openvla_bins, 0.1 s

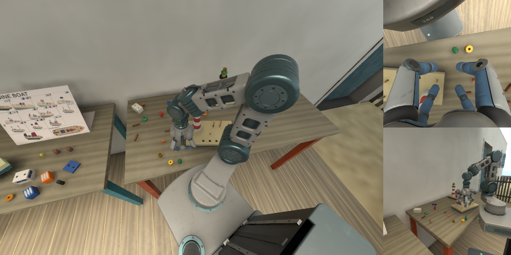R -42 77 698, 1 58 82, -76 -52 38, 63, tips 0 -41 157, 41 0 158, 0 41 157, -41 0 158. Base. Head -35 54. Camera 753, 0 -58 -81

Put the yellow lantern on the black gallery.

115 144 133 128 124 122 100 128 128 128 128 128 128 128 128 128 128 128 128 128 128 128 128 128
